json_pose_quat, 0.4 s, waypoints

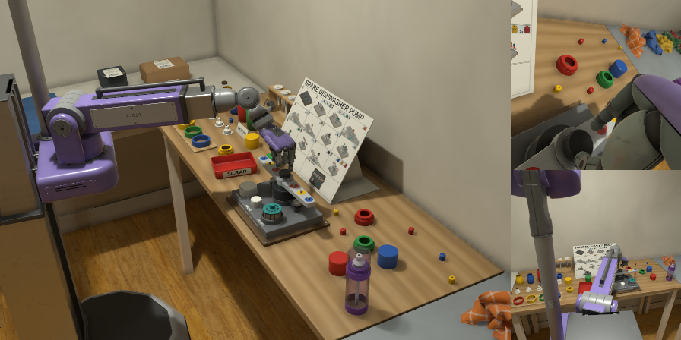R 639 -251 1002, 0 0 -100, 60 -80 0, 12, tips 15 25 122, 15 70 123, 6 36 86, -9 31 78, -18 32 69. Base. Camera 177 -1680 1856, 22 84 -50, 96 -28 -5
{"arm": {"position": [0.639, -0.251, 1.002], "rotation": [0.001, -0.950, -0.313, 0.000], "gripper": 0.012, "thumb": [0.015, 0.025, 0.122], "index": [0.015, 0.070, 0.123], "middle": [0.006, 0.036, 0.086], "ring": [-0.009, 0.031, 0.078], "little": [-0.018, 0.032, 0.069]}, "base": [0.000, 0.000, 0.000]}

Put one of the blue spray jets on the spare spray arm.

{"arm": {"position": [0.639, -0.216, 1.008], "rotation": [0.002, -0.952, -0.307, 0.000], "gripper": 0.011, "thumb": [0.015, 0.027, 0.122], "index": [0.015, 0.069, 0.123], "ring": [-0.009, 0.031, 0.077], "little": [-0.018, 0.033, 0.070]}}
